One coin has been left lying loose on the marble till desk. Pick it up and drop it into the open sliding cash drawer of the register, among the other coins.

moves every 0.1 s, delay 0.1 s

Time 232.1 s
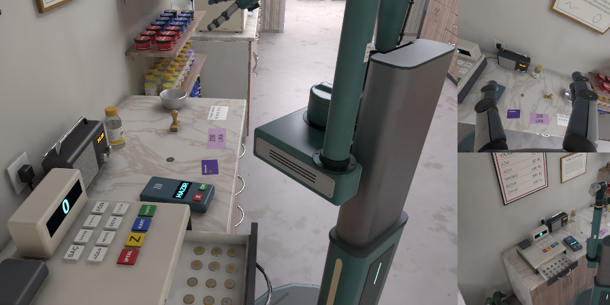C532 R487550504411544511494465594106t500437622i510562623m490562623e593519482

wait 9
R499502501t500501500i500499500m500499500
R495512502500500497500t500509500i500491500m500491500
R490524504499501494500t500512500i500488500m500488500
R485536506498501492500t500511499i500489499m500489499
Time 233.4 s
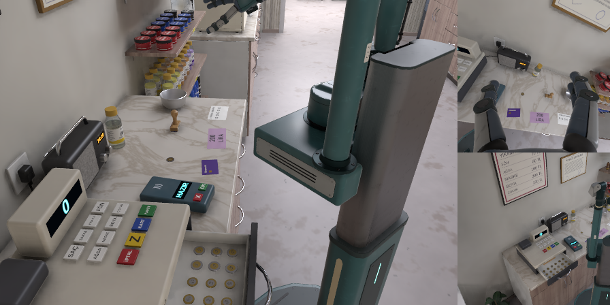C532 R485555504413548511493466594096t500444623i510554624m490554624e589519483

R482544507498501491500t500508499i500490499m500490499
R481547508499501490500t500507499i500489496m500489496
R481547508499501490500t500506500i500488492m500488492
R482547507499502490500t500506498i500486487m500486487
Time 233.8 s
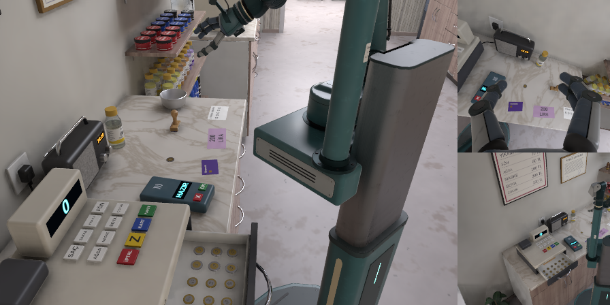C532 R477575507421561510489470595071t500454622i510540620m490540620e574520489

R482547507499502489500t500506495i500488489m500488489
R483547507499502489500t500508492i500490493m500490493
R484547507499502490500t500509490i500497498m500497498
R484547507499501490500t500511491i500496500m500496500
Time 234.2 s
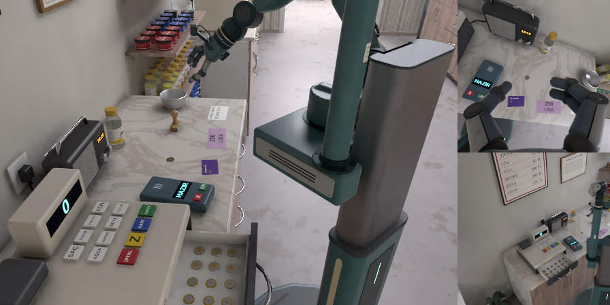C532 R469597510433573511487474596049t500464614i510527609m490527609e556528493

R483547507499501490500t500509494i500498500m500498500
R484547506499502490500t500507498i500499500m500499500
R484547506499502490500t500500503i500496498m500496498
R485547506499502490500t500494503i500499500m500499500
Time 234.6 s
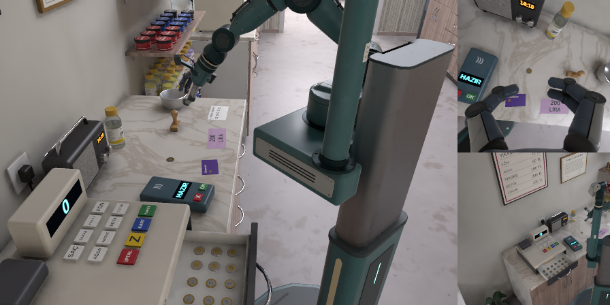C532 R462618513445583511485478596038t500473610i510525609m490525609e540540497

R485547506499502490500t500503498i500499500m500499500
R485547505499502490500t500504497i500501501m500501501
R486547505499502489500
R487544505498501487500
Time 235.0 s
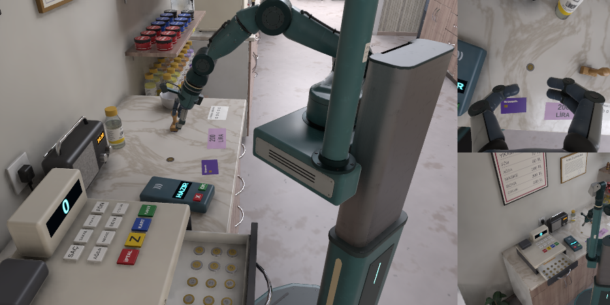C532 R455640516461591510485483597036t500474608i510524609m490524609e523555502

R488540504496501485500
R490537504496501483500
R491535503496501483500
R492531502496501485500
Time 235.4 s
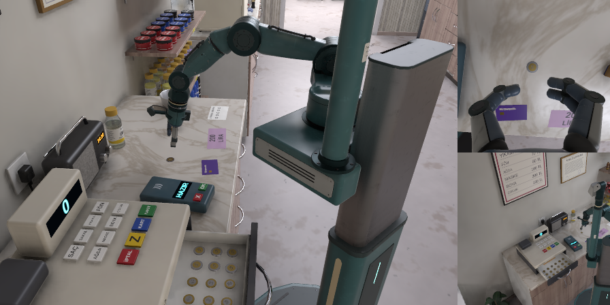C532 R450658518485599504483493598036t500474608i510524609m490524609e506569506

R494527501497500488500
R496522501498500492500
R498517501499500495500
R500509501
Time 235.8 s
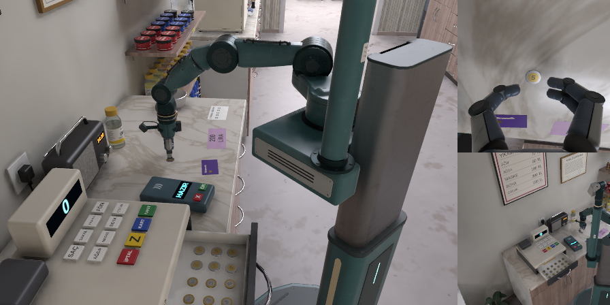C532 R448668518499600500483500599036t500474608i510524609m490524609e497578507

R501502500500500500500
hold
hold
hold
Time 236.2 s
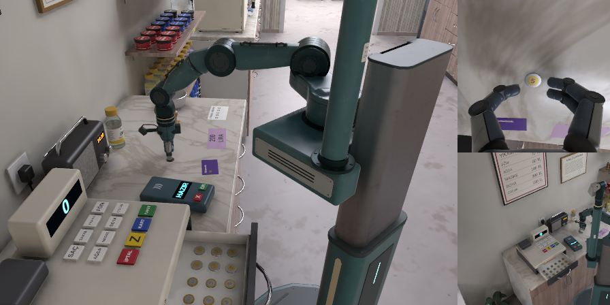C532 R448669518500600500483500599036t500474608i510524609m490524609e495580507

hold
hold
R502498500
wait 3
R501500500
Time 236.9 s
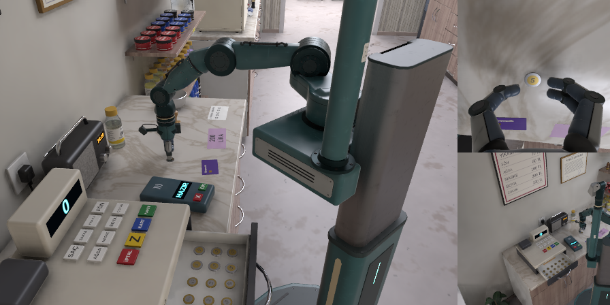C532 R448669518500600500483500599036t500474608i510524609m490524609e495580508

R502502500
R503504500
R503504500
R502503500
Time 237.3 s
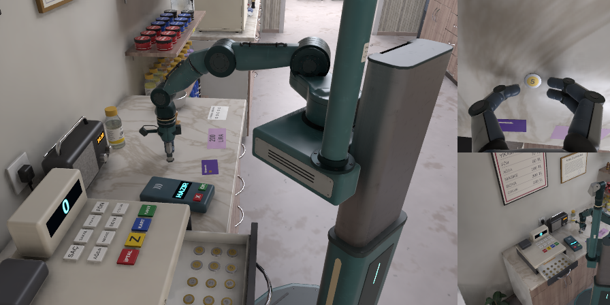C532 R448671518500600500483500599036t500474608i510524609m490524609e495581508

R502504500
R502504500
R501504500
R501504499
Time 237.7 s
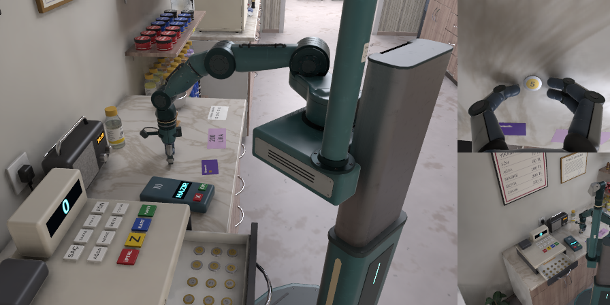C532 R448673519500600500483500599036t500474608i510524609m490524609e495583508

R502504499
R502504500e500507500
R502505500e500508500
R502499500
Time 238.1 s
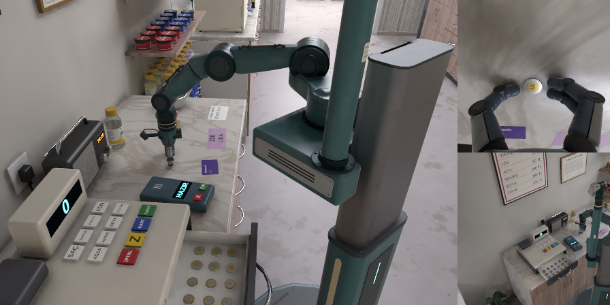C532 R448674518499600500483500599035t500474608i510524609m490524608e495584508

Rm500501501
hold
hold
hold
hold
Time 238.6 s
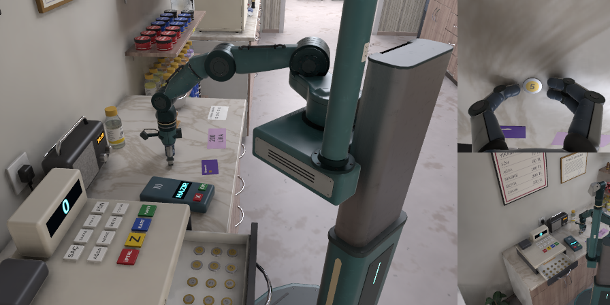C532 R448674518500600500483500599036t500474608i510524609m490524609e495584508

Rt500505500i500495500m500495500
hold
Ri500495500m500495500
Rt500503500i500495500m500495500
Ri500495500m500495500
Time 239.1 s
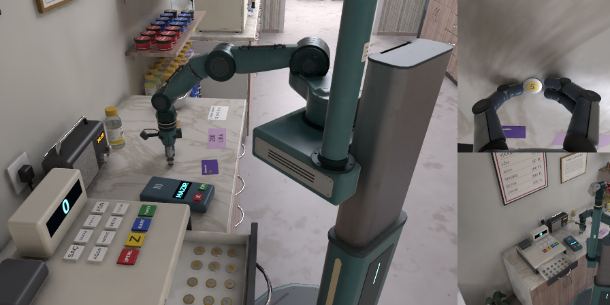C532 R448674518500600500483500599025t500479608i510519609m490519609e495584508

Rt500502500i500495500m500495500
R501500500t500503500i500495500m500495500
Rt500499500i500500501m500495500
Ri500501500m500495500
Rt500502499i500498499m500499499
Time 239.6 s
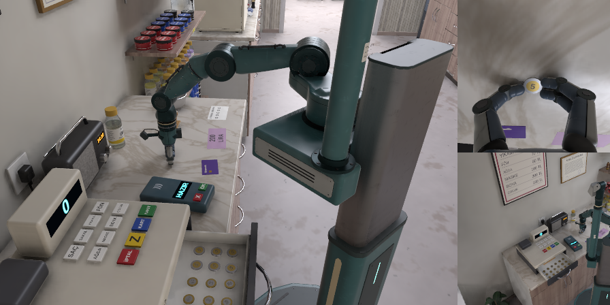C532 R448674519500600500483500599021t500479608i510516609m490513609e495584508

Rt500504498i500497498m500499498
R502500499
Rt500505499i500496499m500497499
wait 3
R501495500
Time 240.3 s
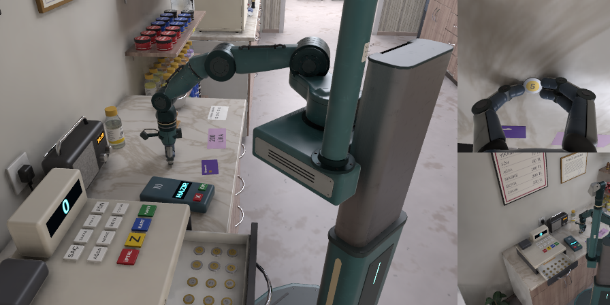C532 R448674518500600500483500599020t500480608i510516609m490514609e495584508

R502490499
R503481497500500504500
R504473494501500508500
R508464486501500512500
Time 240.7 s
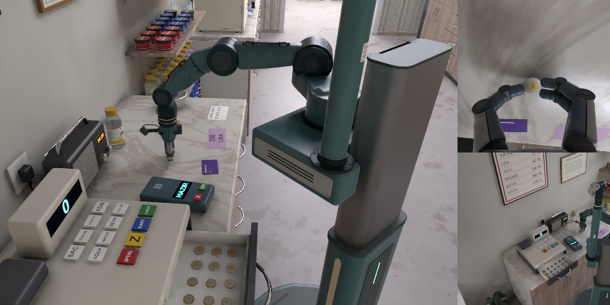C532 R449666517494600501483498599020t500480609i510515610m490514609e499576507

R511459476501500515500
R513461468501500516500
R514467462500499516500e539469477
R515474457500499516500
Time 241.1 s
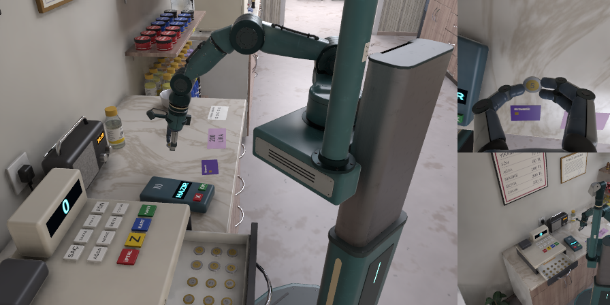C532 R453650504470595503484492598020t500481609i510515610m490514609e516560499

R517478454500500514500
R517482452500499509500
R517486452499499505500
R517489451498499502500e514487474
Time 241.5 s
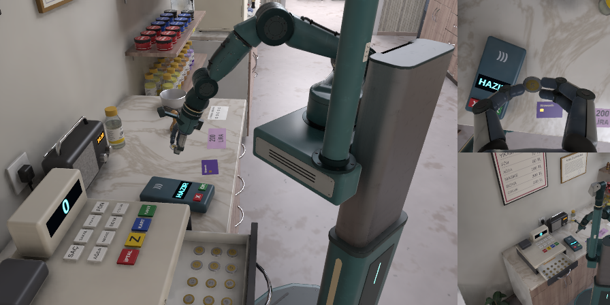C532 R460641483455590503484489598019t500481609i510516610m490513609e528553485

R517490451498499500500e508486476
R516492451498499499500e505488477
R517493451498499499500e500486479
R517495451498499499500e496486480
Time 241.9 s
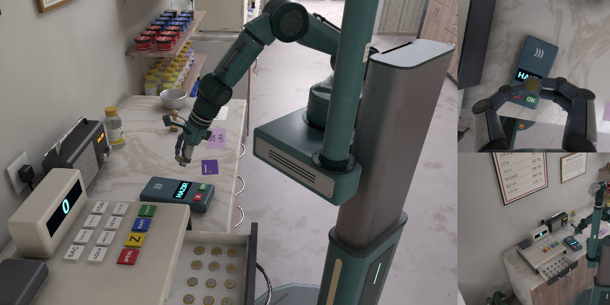C532 R467638461456590500483492598019t500481609i510516610m490513609e531546475

R517496451e496490478
R517498451498500499500e496494477
R517499451498499499500e495497477
R516499451498499499500e495501476
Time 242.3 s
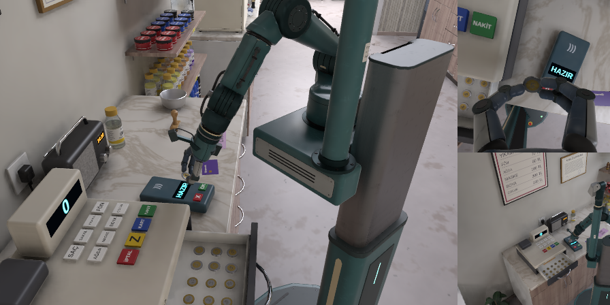C532 R474637439457590497481494598019t500481609i510516610m490513609e529543465

R516500451e497503475
R516502451498499499500
R516504451
R515507451499499499500
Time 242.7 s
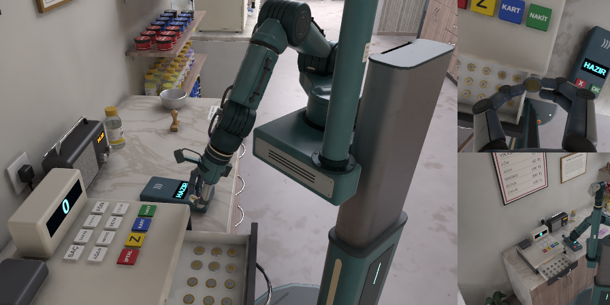C532 R480638417458591495480496598019t500481609i510516610m490513609e528546454

R514509451498499499500
R512513452498499499500
R511518454498499499500
R508525457498499499500
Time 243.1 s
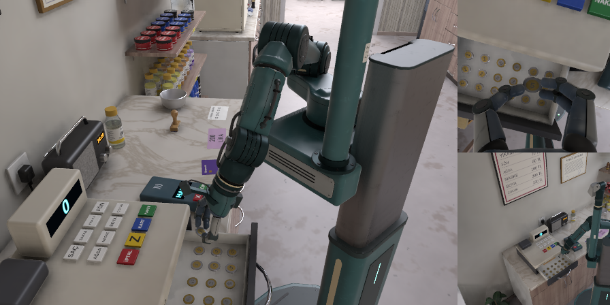C532 R485643397459591493479498598019t500481609i510516610m490513609e527554444

R504531462e494544476
R500533473e495545483
R498532485498499500500e494538489
R497526492
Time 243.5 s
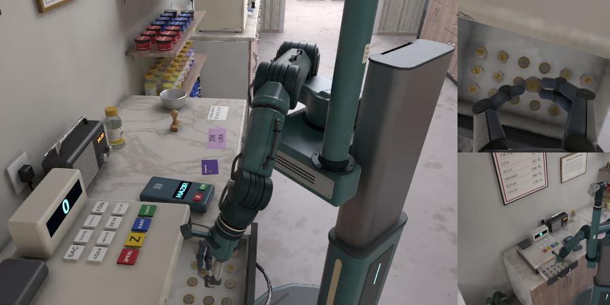C532 R486656382460591492478499598019t500481609i510516610m490513609e524571434

R496518497499500500500
R497510500
hold
hold
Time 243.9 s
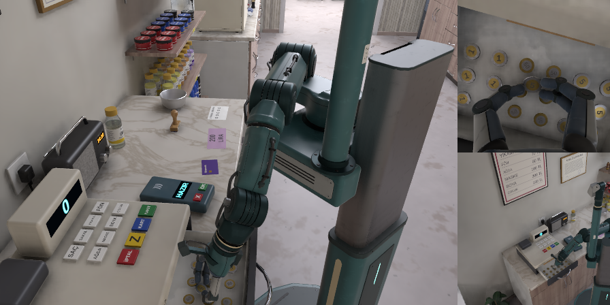C532 R484663381461592491478500598019t500481609i510516610m490513609e522579432

hold
hold
Ri500495497m500499499
hold
hold
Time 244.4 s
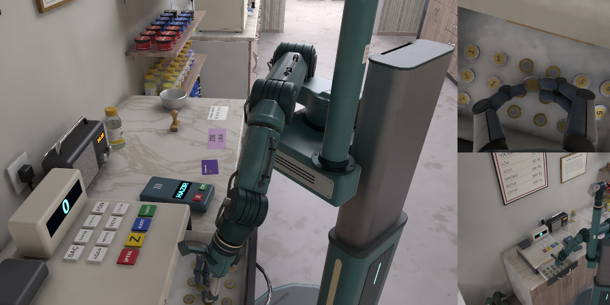C532 R484663381461591491478500598019t500481609i510515610m490513609e522579432

R500499502
hold
hold
hold
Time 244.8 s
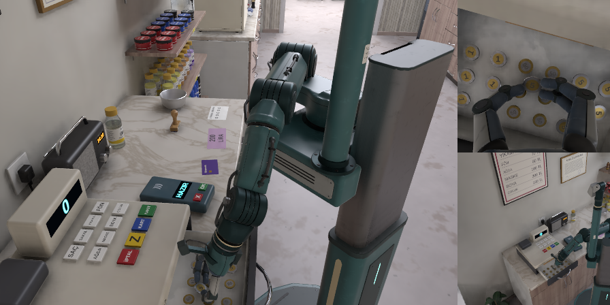C532 R484663381461591491478500598019t500481609i510515609m490513609e522579432

Rt500502499i500497499m500499500
Rt500500499i500499500m500499500
Rt500498500i500502500m500502500
Rt500497500i500503500m500503500
Rt500495500i500506500m500507500
Rt500498500m500507500
